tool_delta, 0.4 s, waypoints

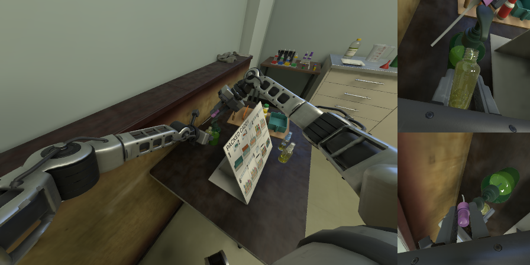R 74 336 515, -65 76 2, 76 65 -2, 19. L 43 436 467, 53 64 55, 76 -9 -64, 32. Base. Head -19 41. Camera 527, 0 66 75, 100 0 0

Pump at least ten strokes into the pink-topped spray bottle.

R500509509500500500481 L500501502500500500469 B500500500
